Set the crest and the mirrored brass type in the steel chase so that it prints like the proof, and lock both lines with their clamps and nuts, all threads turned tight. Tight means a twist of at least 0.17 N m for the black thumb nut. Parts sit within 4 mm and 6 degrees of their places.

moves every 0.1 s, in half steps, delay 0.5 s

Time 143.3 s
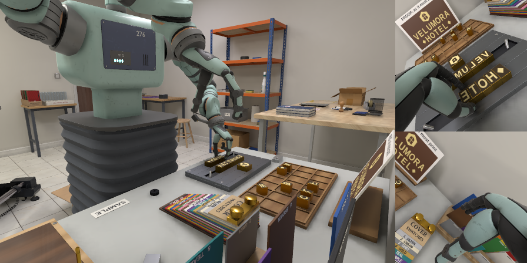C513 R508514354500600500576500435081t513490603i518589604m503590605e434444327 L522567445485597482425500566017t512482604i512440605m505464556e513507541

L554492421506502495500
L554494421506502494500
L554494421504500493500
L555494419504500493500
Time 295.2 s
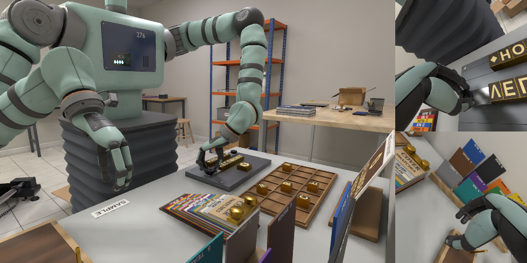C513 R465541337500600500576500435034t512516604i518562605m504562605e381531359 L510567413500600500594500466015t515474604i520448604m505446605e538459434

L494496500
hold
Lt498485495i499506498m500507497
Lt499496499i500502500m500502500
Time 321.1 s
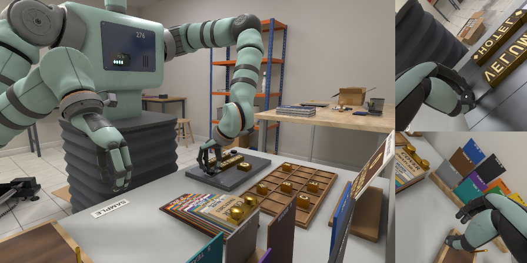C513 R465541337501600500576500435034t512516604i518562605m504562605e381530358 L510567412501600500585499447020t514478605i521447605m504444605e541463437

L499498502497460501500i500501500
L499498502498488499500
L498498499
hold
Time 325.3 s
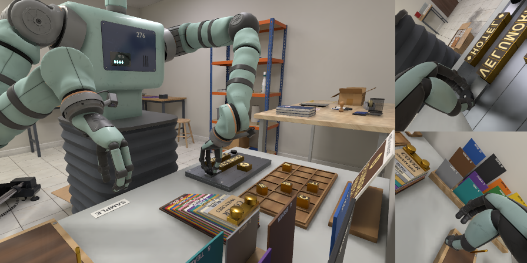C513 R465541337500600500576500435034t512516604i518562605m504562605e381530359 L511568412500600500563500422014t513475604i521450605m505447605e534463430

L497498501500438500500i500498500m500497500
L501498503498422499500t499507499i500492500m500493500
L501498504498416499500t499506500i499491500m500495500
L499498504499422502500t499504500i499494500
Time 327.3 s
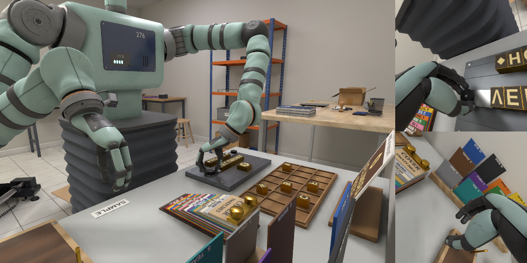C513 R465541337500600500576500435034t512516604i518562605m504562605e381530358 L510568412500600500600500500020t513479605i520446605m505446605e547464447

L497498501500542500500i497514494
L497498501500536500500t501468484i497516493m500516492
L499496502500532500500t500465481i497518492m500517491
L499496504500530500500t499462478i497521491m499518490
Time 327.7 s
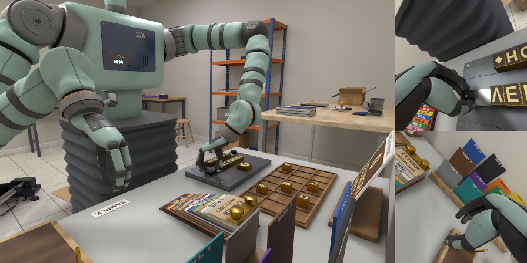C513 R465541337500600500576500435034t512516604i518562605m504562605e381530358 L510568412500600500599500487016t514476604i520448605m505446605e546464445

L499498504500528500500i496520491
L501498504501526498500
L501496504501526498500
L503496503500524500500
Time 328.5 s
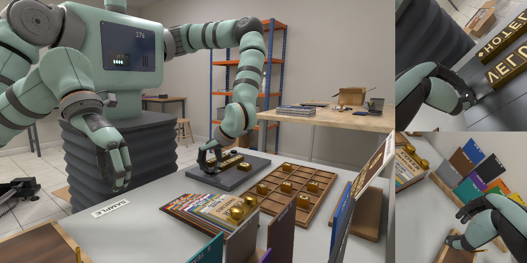C513 R465541337501600500576500435034t512516604i518562605m504562605e381530358 L510568412500600500582500443015t519475604i517447605m508448605e540464436

L501498503500520500500t495462478
L501496503499512497500
hold
Lt493462478m497519489
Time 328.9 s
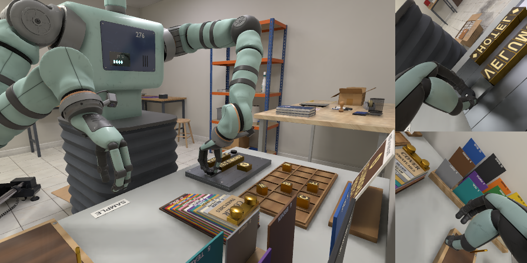C513 R465541337501600500576500435034t512516604i518562605m504562605e381530358 L510568412500600500572500430015t519475604i517447605m507447605e537464433

hold
L499496502500502500500t495469486i500518493m498515493
Lt499489497i501506499m501506498
L496494499t503501500i501500500m502500500
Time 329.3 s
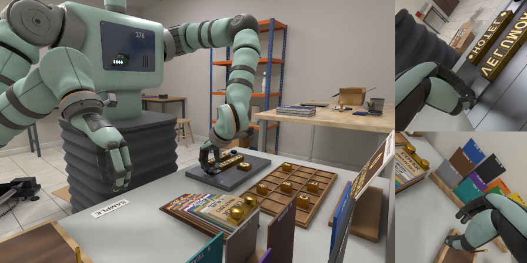C513 R465541337501600500576500435034t512516604i518562605m504562605e381530358 L510568412500600500564500423015t519475604i517447605m507448605e535464430

Lt502502500i500499500m502499500
L499494502500496500500t501502500i499499500m502498500
L501496503500470500500t499502500i499498500m501497500
L501498503498442499500t498506500i500495500m501494500
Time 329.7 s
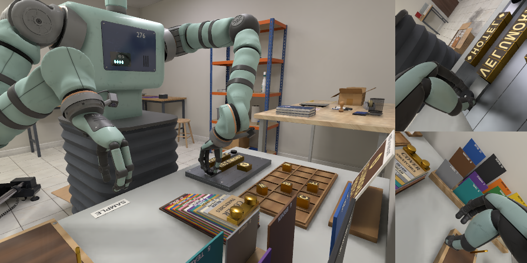C513 R465541337500600500576500435034t512516604i518562605m504562605e381530358 L510568412500600500563500422015t517475604i516447605m504448605e535464430

L499498504498428499500t496506500i501493500m500494500
L499498504500424500500t495504500i501496500m499495500
L499498502500428500500i502499500m499498500
L499498502499438502500t497500500e527500542
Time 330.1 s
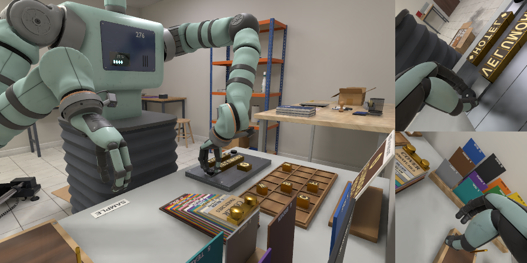C513 R465541337501600500576500435034t512516604i518562605m504562605e381530358 L510567412500600500566500425020t520478604i517444606m507445605e535464430

L499498502499464502500i502501500
L499498502500488500500
hold
L499498502
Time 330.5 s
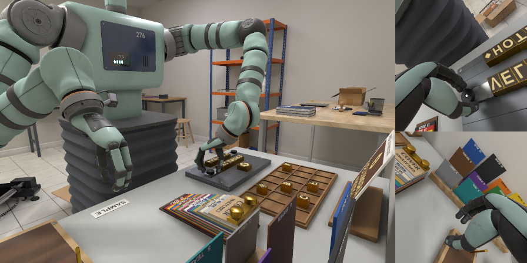C513 R465541337500600500576500435034t512516604i518562605m504562605e381530358 L510567412501600500597499477031t515483604i518438606m506439605e545464443

hold
hold
hold
L499498504
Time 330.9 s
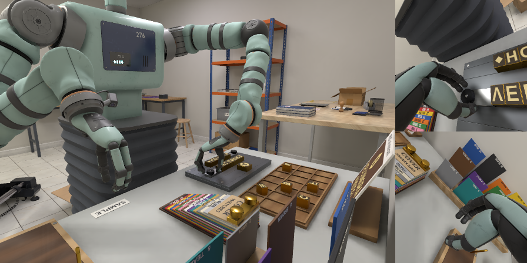C513 R465541337500600500576500435034t512516604i518562605m504562605e381530358 L510568412500600500600500494031t513483604i520439606m506439605e547464446

hold
L499498502
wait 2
L499498502t499495500i500506500m500505500
hold
L499498502i500506500m500505500
Lt500496500i500506500m499500500
Lt500501500i500506500
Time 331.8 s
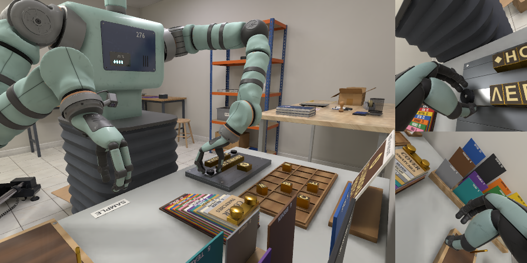C513 R465541337500600500576500435034t512516604i518562605m504562605e381530358 L510568412500600500600500493031t513483604i520439606m506439605e547464446

hold
Lt501484496i498508497m500510497
L499498502498504499500t504469487i497516493m500517493
L501498503498516499500t506459478i496522489m499523489
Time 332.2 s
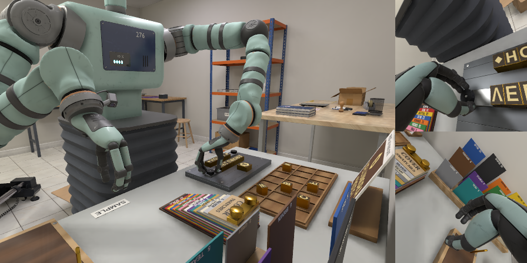C513 R465541337501600500576500435034t512516604i518562605m504562605e381530358 L510568412500600500600500493023t512479605i520445606m506441606e547464446

L501498503500530500500t506461479
L500498500500538500500m500523489
L498498499500538500500t506462479i496524489m504514494
L496496499501534498500i496523489
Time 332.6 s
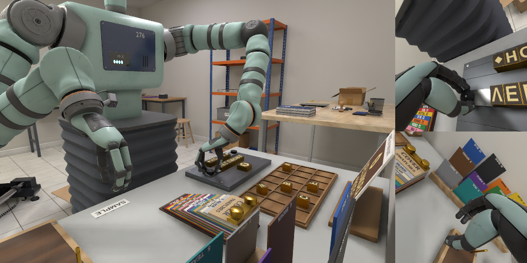C513 R465541337501600500576500435034t512516604i518562605m504562605e381530358 L510568412500600500600500492020t512477604i520448606m505441606e547464446

L496496501501532498500
L499498504500528500500t501464479i495525488m501516491
L502498507500526500500
L501498509501526498500
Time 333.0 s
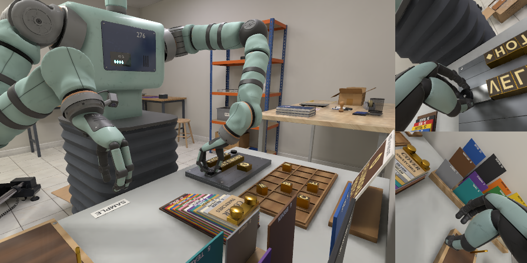C513 R465541337500600500576500435034t512516604i518562605m504562605e381530358 L511568412499600500594500467013t514474603i520448605m501448603e544465441

L503498509501524498500t495463479m498514492
L505498510501522498500
L505496510501522498500
L502498507500522500500
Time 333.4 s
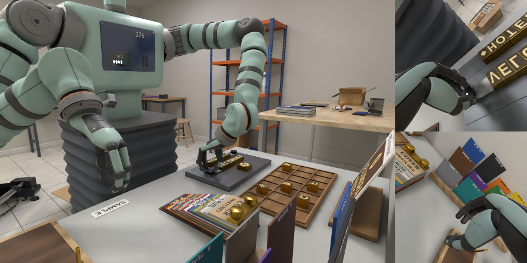C513 R465541337501600500576500435034t512516604i518562605m504562605e381530358 L510568411499600499585500447014t521474604i522446606m506449604e540465436

L502498507500522500500t493465480
L502496507501520498500
L502496507501520498500
Lt491465480m502512493
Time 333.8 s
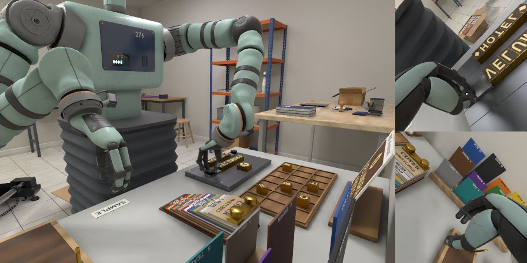C513 R465541337500600500576500435034t512516604i518562605m504562605e381530358 L510568411500600499575500434012t521473603i521446606m503450604e538464433

hold
Lt489466480
hold
Lt492471486i496520492m501509495
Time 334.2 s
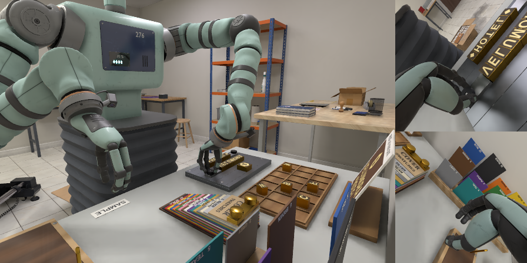C513 R465541337501600500576500435034t512516604i518562605m504562605e381530359 L510568411500600500565500424011t522472603i520446606m503451604e535464431

L503496509501504498500t495490497i499507498m501503498
L503494509t500501500i501500500m500499500
Lt500501500i501499500m500498500
L504494508501496498500t499502500i500498500m500497500
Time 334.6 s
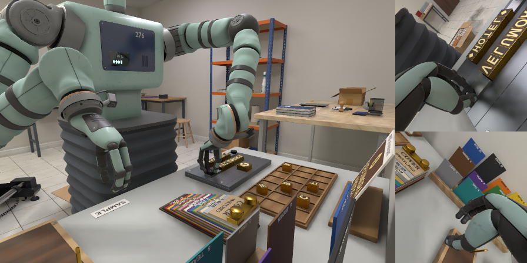C513 R465541337501600500576500435034t512516604i518562605m504562605e381530359 L510568411499600500564500423011t522472603i521446606m503451604e535464430

L504494508501472498500t499502500i500498500m500497500
L502496507500446500500t497505500i500495499m500493500
L501498504500430500500t494508500i500495499m502490500
L501498503500424500500t493506501m502490501
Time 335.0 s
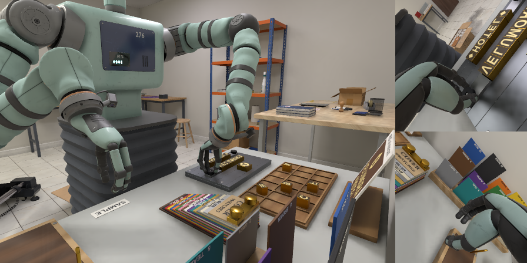C513 R465541337501600500576500435034t512516604i518562605m504562605e381530359 L510568411500600500563500422014t524474603i521444606m503451604e535464430

L499498502499428502500t493504501i500499500m502495501
L497500501499438502500t495501501m501500501
L499498502500464500500
Lm501501500
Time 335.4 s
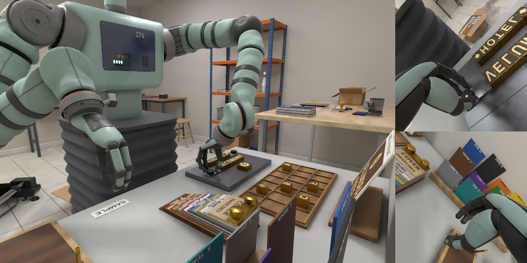C513 R465541337501600500576500435034t512516604i518562605m504562605e381530359 L510567412500600500582500443022t522478604i521441606m502445604e539464434

hold
hold
Lt499494500i500505500m500505500
L499498502
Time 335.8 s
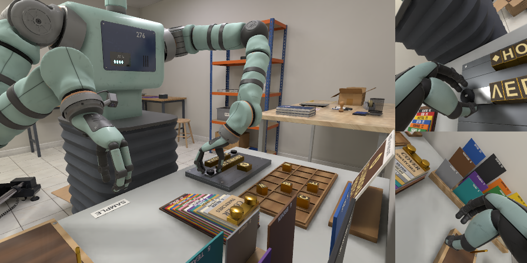C513 R465541337500600500576500435034t512516604i518562605m504562605e381530359 L510568412500600500600500491031t514483605i520439605m505439605e547465446

Li499506500m500505500
Lt500495500i499506500m500505500
Lt500500499i500506500m500505500
L497498501t500498500i500501500m500501500
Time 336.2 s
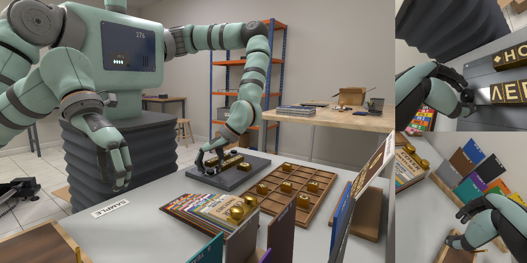C513 R465541337500600500576500435034t512516604i518562605m504562605e381530358 L510568412500600500600500491029t513482605i521440605m505440605e547465446

Lt502482494i499508497m500507497
L499500502498502499500t504467486i497514494m499513493
L499498502498516499500t506458476i497520491m499519490
L499498502500530500500t506462480i497519492m499516492
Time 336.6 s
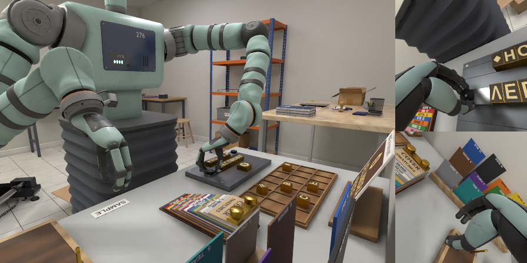C513 R465541337500600500576500435034t512516604i518562605m504562605e381530358 L510568412500600500600500491020t512478605i520446606m505445606e547465446

L497498501500536500500t506466483i497518493m500515493
L499496504500538500500
L498496506500534500500t504462479i497521491m499516492
L500498506501530498500t502461478i497523490m499517491
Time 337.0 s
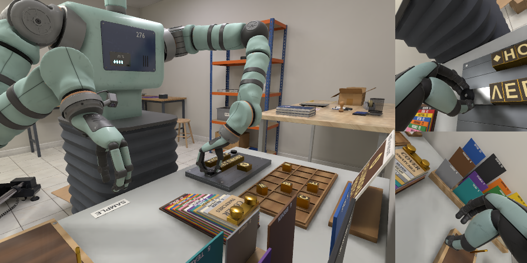C513 R465541337500600500576500435034t512516604i518562605m504562605e381530358 L510568412500600499599500486015t512475604i520447605m505447605e546465445

L500498506501528498500
L500498506500524500500t500462478
L503498509500524500500
L503496509500524500500e482492478
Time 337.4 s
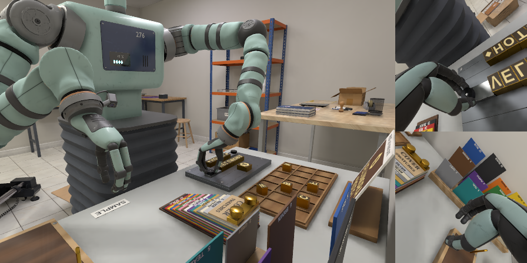C513 R465541337501600500576500435034t512516604i518562605m504562605e381530358 L510568411500600500592500460015t517475604i520446605m505449604e543465440

L505496510501522498500t495461478m498515492e482494478
L505496510501522498500
L505496510501520498500t493462478m498514492
L505496510503520499500
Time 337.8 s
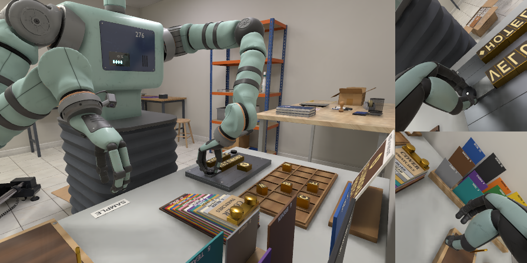C513 R465541336501600500576500435034t512516604i518562605m504562605e381530359 L509568411500600499582500443014t521474604i519445605m506449604e540465436

L504496508500520500500t492462478i499524489
L500496506500518500500
L498496506501512498500t492464479m503514491
hold
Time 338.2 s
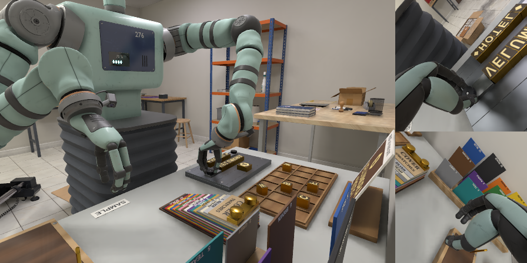C513 R465541337501600500576500435034t512516604i518562605m504562605e381530358 L509568411500600499573500432013t522474604i518445606m505450604e537464433

L498496506t491465479i499525489m504514491
hold
Lt494470485i499519493m504513492
Lt495489497i496508498m500504498
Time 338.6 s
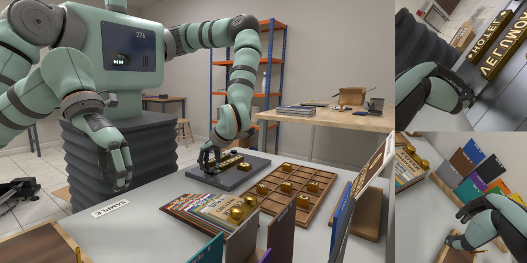C513 R465541337500600500576500435034t512516604i518562605m504562605e381530359 L510568412500600500564500423011t520472603i517445605m500451604e535464431

Lt498500500i495500500m498500500
Lt499501500i497499500m498499500
Lt499501500i499498500m499498500
Lt499501500i499497500m499497500
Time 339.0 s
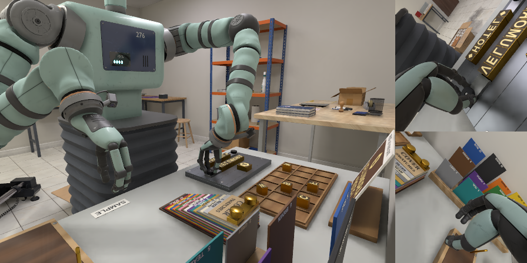C513 R465541337501600500576500435034t512516604i518562605m504562605e381530359 L510568411500600500564500423012t521473604i522445606m502451604e535464430

Lt496506500i500494500m500492501
Lt494511500i501491500m502486501
Lt492511500i502494500m503489501
Lt495506500i502498499m504494500
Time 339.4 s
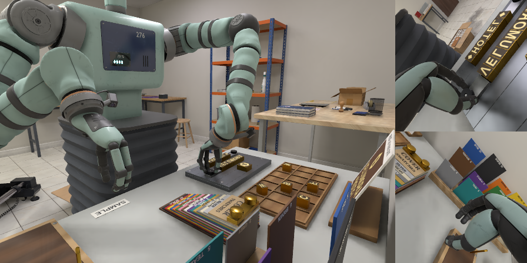C513 R465541337500600500576500435034t512516604i518562605m504562605e381530358 L510568412500600500563500423015t521475604i518444606m500450604e535464430

Lt498501500m504499500
Lm503500500
L499494502t500499500
L501474503
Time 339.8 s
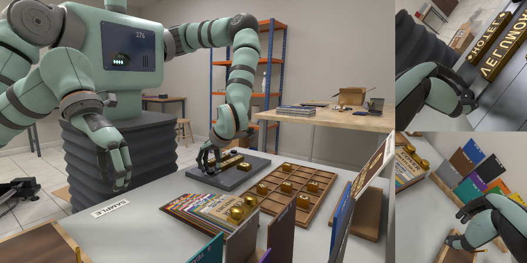C513 R465541337500600500576500435034t512516604i518562605m504562605e381530358 L510568412500600500563500422034t515484604i518436606m501438605e535464430

L503452503
L511434505500496500500
L522422509500490500500
L531418510499488502500
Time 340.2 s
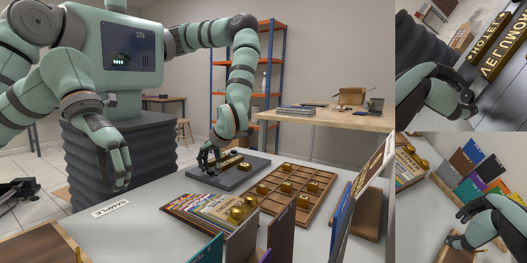C513 R465541337500600500576500435034t512516604i518562605m504562605e381530358 L510568412500600500563500422036t513485604i520436605m505437605e535463430

L536418511501486503500
L536424511502486501500
L532432510500488500500e519462546
L527446506500490500500e517474541
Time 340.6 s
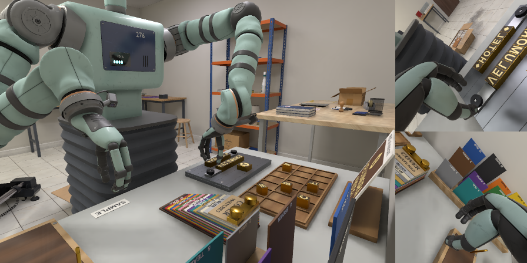C513 R465541337501600500576500435034t512516604i518562605m504562605e381530358 L512556412501600500565499424036t513485604i520436605m505437605e536456432

L521460507502492501500e509486524
L510478503
L501492503
hold
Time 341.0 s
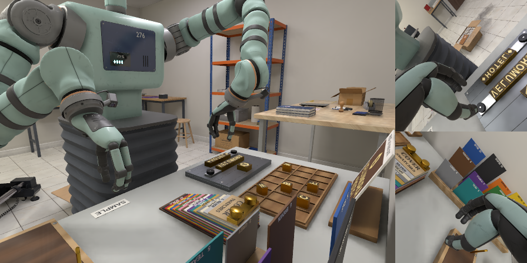C513 R465541337500600500576500435034t512516604i518562605m504562605e381530358 L520539414500600499572499431036t513485604i520436605m505437605e541442442

L499498502
hold
hold
hold
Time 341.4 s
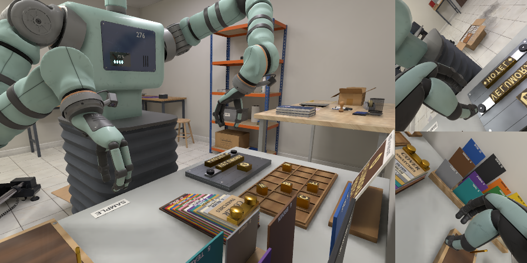C513 R465541337500600500576500435034t512516604i518562605m504562605e381530358 L524532415500600500576500434036t513485604i520436605m505437605e543437448

hold
hold
hold
hold
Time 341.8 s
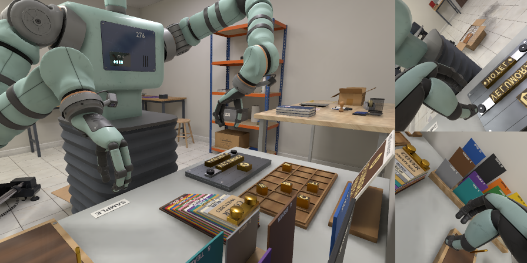C513 R465541337500600500576500435034t512516604i518562605m504562605e381530358 L524532415500600500576500434036t513485604i520436605m505437605e543437448

hold
hold
